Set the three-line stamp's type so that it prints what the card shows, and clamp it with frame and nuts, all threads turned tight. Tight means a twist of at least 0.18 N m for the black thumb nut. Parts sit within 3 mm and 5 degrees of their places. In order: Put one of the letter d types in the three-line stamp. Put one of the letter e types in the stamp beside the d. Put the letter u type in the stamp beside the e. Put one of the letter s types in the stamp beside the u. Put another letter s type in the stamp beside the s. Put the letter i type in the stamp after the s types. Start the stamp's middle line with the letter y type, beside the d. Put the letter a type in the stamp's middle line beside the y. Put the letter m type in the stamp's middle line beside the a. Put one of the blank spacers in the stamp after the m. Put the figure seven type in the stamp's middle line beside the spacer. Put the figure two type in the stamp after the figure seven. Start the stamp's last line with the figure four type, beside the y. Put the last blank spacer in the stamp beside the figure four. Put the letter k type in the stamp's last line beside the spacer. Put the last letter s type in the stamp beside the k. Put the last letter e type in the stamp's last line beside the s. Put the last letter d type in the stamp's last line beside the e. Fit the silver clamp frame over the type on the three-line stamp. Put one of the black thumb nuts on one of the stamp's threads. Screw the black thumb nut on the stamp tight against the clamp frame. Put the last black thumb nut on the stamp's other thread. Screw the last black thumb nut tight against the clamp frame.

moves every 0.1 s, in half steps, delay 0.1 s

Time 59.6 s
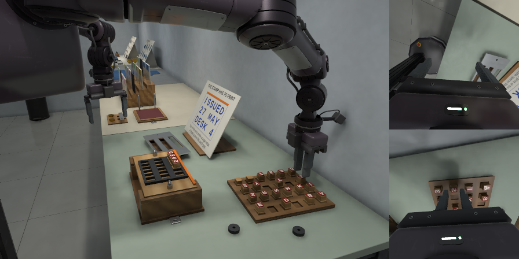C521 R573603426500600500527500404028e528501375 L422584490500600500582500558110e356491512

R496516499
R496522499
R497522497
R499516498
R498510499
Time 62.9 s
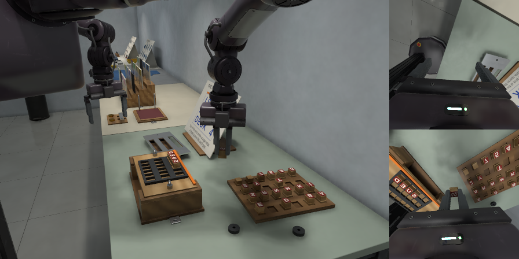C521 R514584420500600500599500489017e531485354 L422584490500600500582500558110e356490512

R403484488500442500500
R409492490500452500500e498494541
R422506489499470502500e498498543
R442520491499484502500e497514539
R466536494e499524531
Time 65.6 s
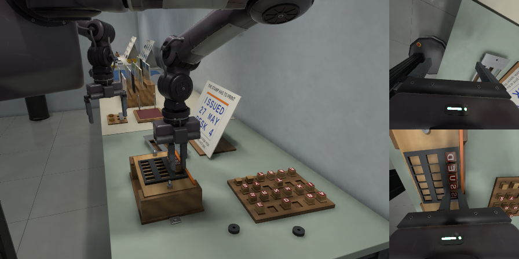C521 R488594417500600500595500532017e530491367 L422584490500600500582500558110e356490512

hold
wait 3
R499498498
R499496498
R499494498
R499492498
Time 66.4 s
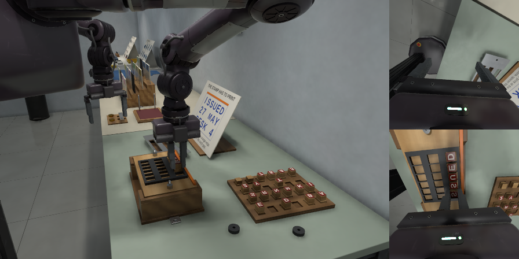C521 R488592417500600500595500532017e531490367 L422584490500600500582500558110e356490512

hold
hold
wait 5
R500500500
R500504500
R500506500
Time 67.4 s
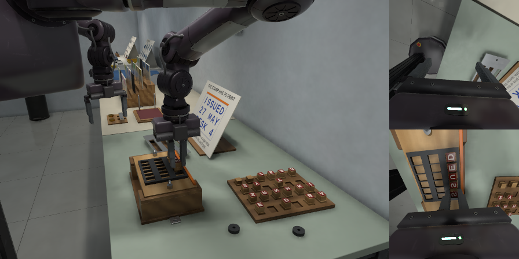C521 R488591417500600500595500532017e531490367 L422584490500600500582500558110e356490512

R499508498
R499510498
R501510498
R502508499
hold
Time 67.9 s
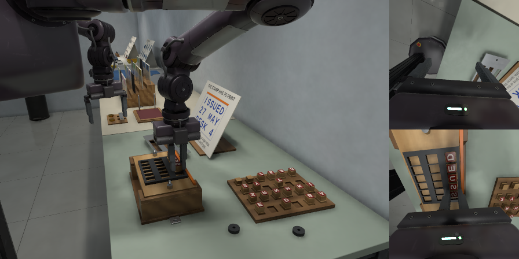C521 R488594417500600500595500532017e530491367 L422584490500600500582500558110e356490512

R499500498
hold
R501500498
hold
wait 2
R501500498500500500511
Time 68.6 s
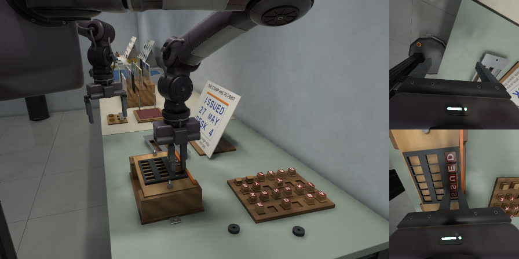C521 R488594417500600500595500532017e530491367 L422584490500600500582500558110e356490512

hold
hold
hold
R498496499
R498486499
R501474498
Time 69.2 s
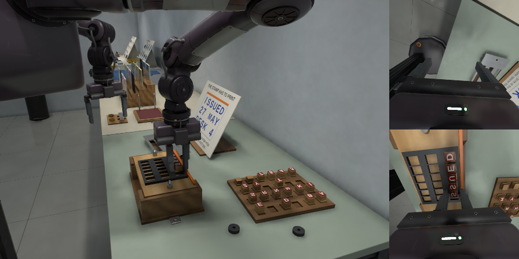C521 R488594418500600500595500532028e530491367 L422584490500600500582500558110e356490512

R507462496
R520458496500504500500
R549470498500518500500
R572486496500532500500
R588498497500544500500
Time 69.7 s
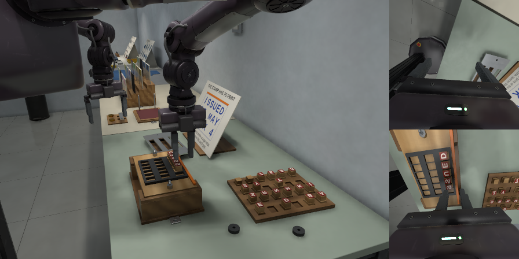C521 R493585417500600500596500527028e531486361 L422584490500600500582500558110e356490512

R595506497500554500500e499500460
R597510495500560500500e498500470
R597512497500560500500
R595512497501558498500
R595512497501558498500
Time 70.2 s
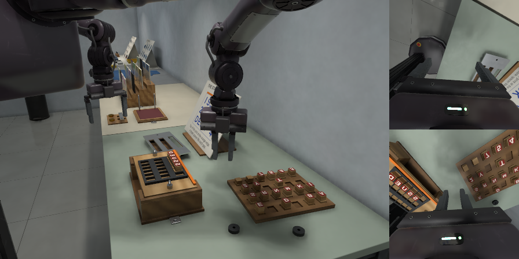C521 R520587417499600500597501476028e531487351 L422584490500600500582500558110e356490512

R595512497500560500500
R595510497500560500500
R595512497501558498500e503506520
R594512499501558498500
R592510498501558498500
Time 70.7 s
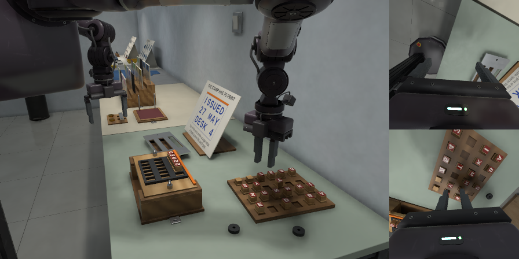C521 R546591416499600500569500427028e531489351 L422584490500600500582500558110e356490512

R591512496500554500500
R585518496500544500500
R572524496501532498500
R551530498501516498500
R530534498501506498500
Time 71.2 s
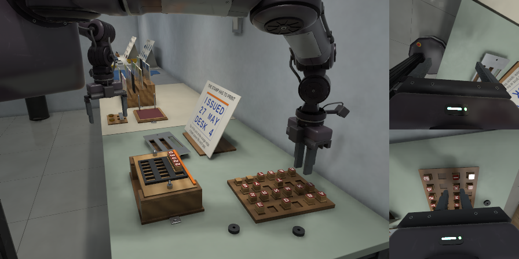C521 R571596416499600500529500404028e531495361 L422584490500600500582500558110e356490512

R513530498
R502520499
R498510499
hold
hold
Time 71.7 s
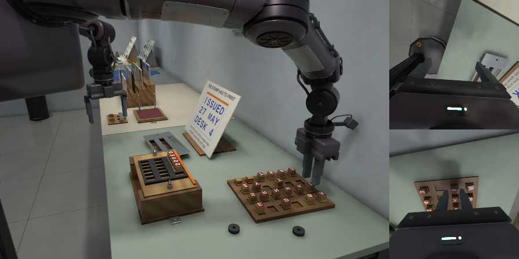C521 R575603416500600500527500404028e530499367 L422584490500600500582500558110e356490512

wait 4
R496498499
hold
hold
hold
R496506499
R496516499
R498522499
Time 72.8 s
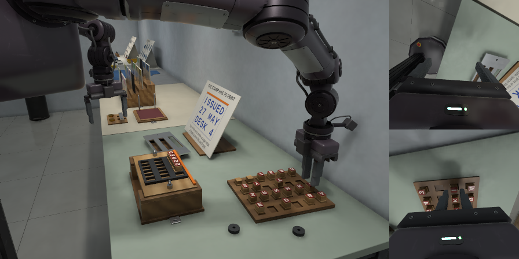C521 R575604416500600500527500404028e530499367 L422584490500600500582500558110e356490512

R501522498
R499516498
R497508497
R498502499
hold
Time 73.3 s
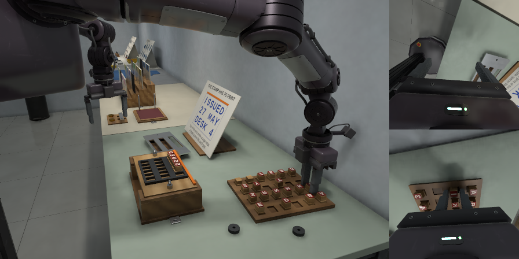C521 R575609416500600500527500404028e529503369 L422584490500600500582500558110e356490512

hold
hold
R497498497500500500472
hold
hold
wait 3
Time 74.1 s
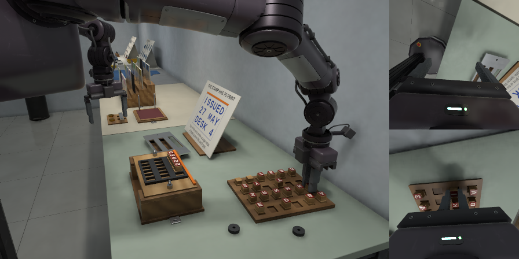C521 R575609416500600500527500404017e529503369 L422584490500600500582500558110e356490512

R498492499
R498480499
R492462498e506474493
R484444497500498500500
R466438496500488500500
R438444496500474500500
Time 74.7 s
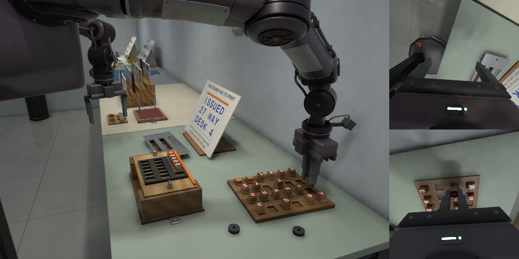C521 R574601416500600500527500404017e530497365 L422584490500600500582500558110e356490512

R418454495500458500500
R406466493499446502500
R401476496499440502500
R399482495498440501500e499480481
R399482495498440501500
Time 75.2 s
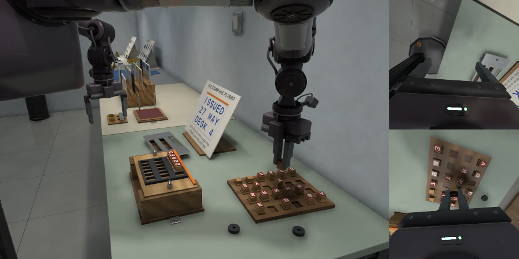C521 R552590415500600501564500423017e531490351 L422584490500600500582500558110e356490512

R399480495500438500500
R399482495500438500500
R399482495499440502500
R399482495499440502500
R401480496500440500500e502488515
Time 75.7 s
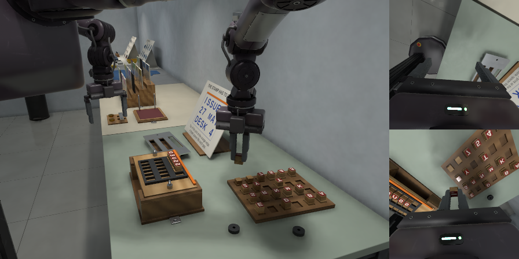C521 R524585414500600500596500472017e530486347 L422584490500600500582500558110e356490512

R401482496500440500500e503488524
R402484494499442502500e503492532
R408494494499452502500e502498542
R418508495500470500500e503506547
R440522497500484500500e502512542
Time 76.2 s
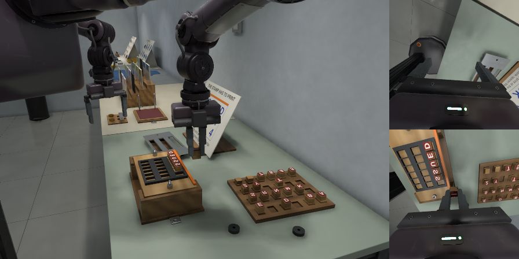C521 R497581413500600500597500526017e531484354 L422584490500600500582500558110e356491512

R468536497
R487540496
R497530497
R501518498
hold
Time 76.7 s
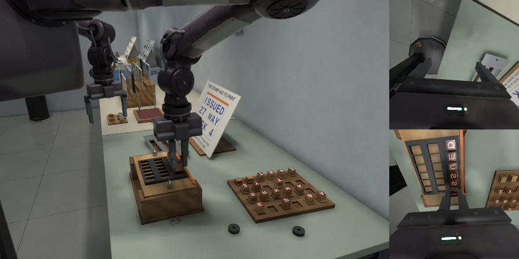C521 R489590413500600500595500533017e531489361 L422584490500600500582500558110e356490512

R500500500
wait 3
R499500498
hold
R499502498
R501506496
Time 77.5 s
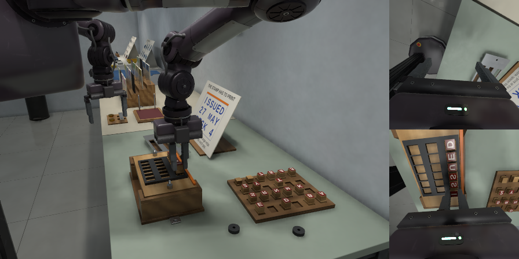C521 R489591413500600500595500533017e531490362 L422584490500600500582500558110e356490512

R501508496
R501510498
R501510498
R501510498
hold
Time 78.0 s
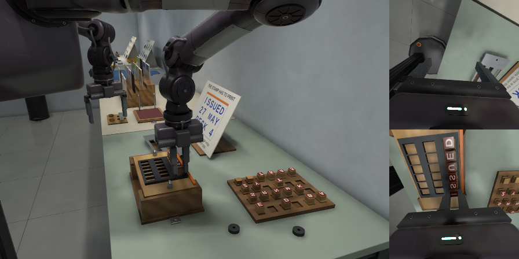C521 R489594413500600500595500532017e531491362 L422584490500600500582500558110e356490512

hold
hold
R499500498
hold
hold
hold
hold
R499500498500500500511
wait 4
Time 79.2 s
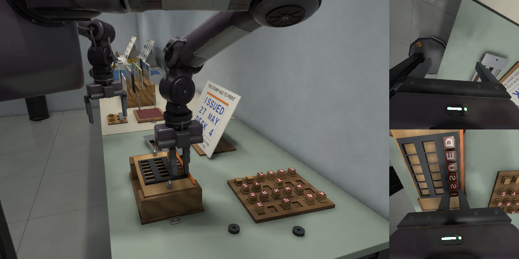C521 R489594412500600500595500532026e531491362 L422584490500600500582500558110e356490512

R500498500
R500492500
R501480498
R504468499500502500500
R513460500500504500500
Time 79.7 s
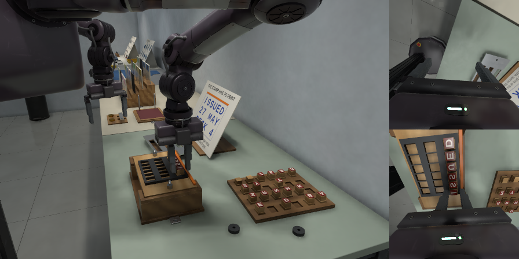C521 R490591413500600500595500532028e531490361 L422584490500600500582500558110e356490512

R529464500500516500500
R543480502500534500500
R553496503500550500500
R557504504500558500500
R557508504500562500500e499504483
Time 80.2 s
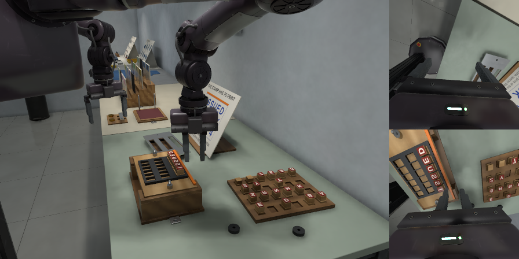C521 R500586414500600500600500503028e531487354 L422584490500600500582500558110e356490512

R560510503500562500500e498502487
R558512502500562500500e501504490
R557512504501562498500
R557512504501562498500
R558514502502562501500
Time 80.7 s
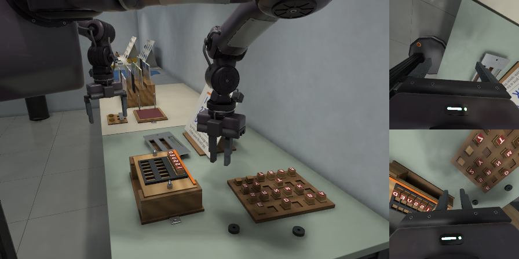C521 R517589415500600500584500446028e531489350 L422584490500600500582500558110e356490512

R557512504502562501500
R555514504500562500500
R553516503501556498500e501506511
R549518504501550498500
R544524505500538500500
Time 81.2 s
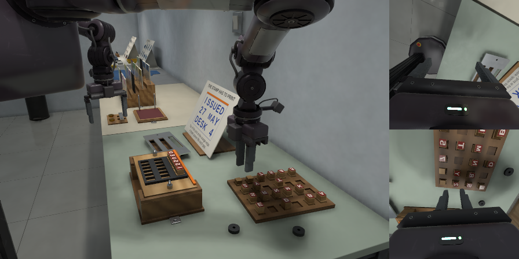C521 R533593417500600500541500409028e531492350 L422583490500600500582500558110e356490512

R535536502500520500500
R525536501501508498500
R511528499
R500518500
hold
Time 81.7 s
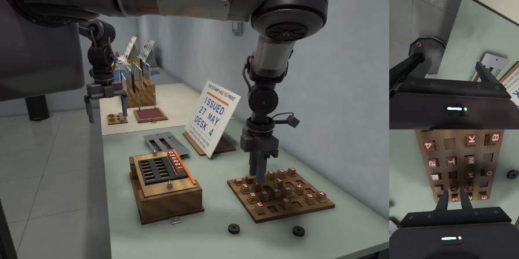C521 R540602417500600500527500404028e531496353 L422584490500600500582500558110e356490512

hold
R499498498
hold
hold
R501508498
R501518498
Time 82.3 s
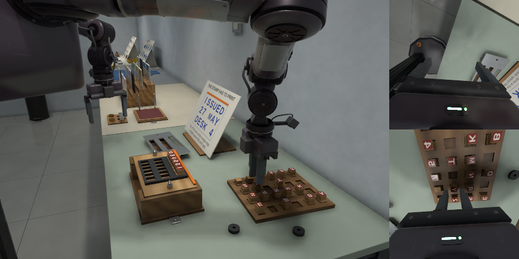C521 R540603417500600500527500404028e531496353 L422584490500600500582500558110e356490512

R499524498
R500524500
R498518499
R498510499
hold
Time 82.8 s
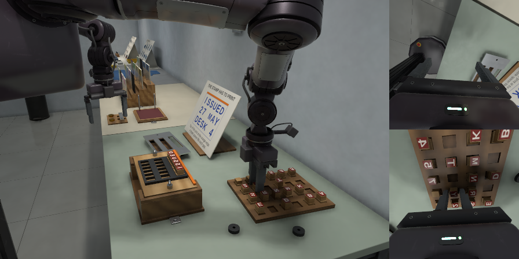C521 R540609417500600500527500404028e530499355 L422584490500600500582500558110e356490512

hold
R499498498
hold
hold
hold
R499498498500500500472
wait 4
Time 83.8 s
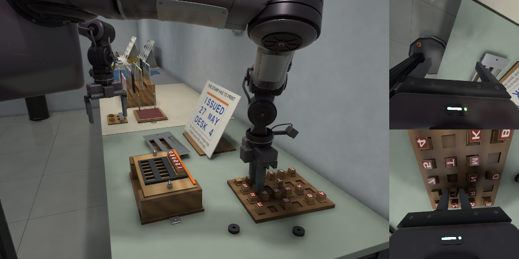C521 R540609417500600500527500404018e530499355 L422584490500600500582500558110e356490512

hold
R498492499
R498482499
R496464501e502482499
R489446501e503472490
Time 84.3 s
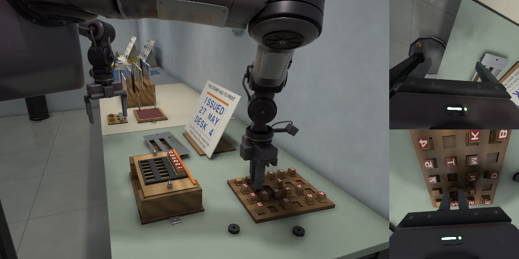C521 R540606417500600500527500404017e530499355 L422584490500600500582500558110e356490512

R472440504500488500500e502472492
R452444509500470500500
R436454512500454500500
R427466514499444502500
R424474517498440501500
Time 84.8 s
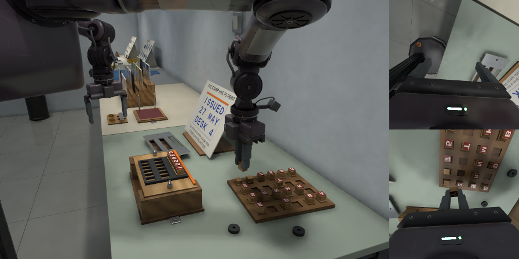C521 R528592420500600501551500414017e531492352 L422584490500600500582500558110e356490512

R422480517500440500500e502486536
R423482515500442500500
R423482515500442500500
R423482515500440500500
R423482515500440500500
